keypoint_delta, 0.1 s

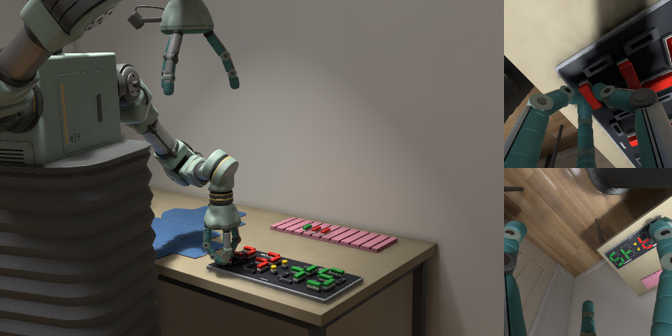R -116 84 1158, 0 100 0, 35 0 94, 142, tips 0 -82 147, 71 41 147, -71 41 147. L -90 557 1526, 0 100 0, 67 0 74, 5, tips 0 14 144, 4 -8 143, -5 -7 143. Base. Camera 590, -1 21 98, 100 3 0

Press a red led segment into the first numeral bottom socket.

R498499500501501500501501500 L499497500526500527476500471t500465473i467524459m534524462 B500500500
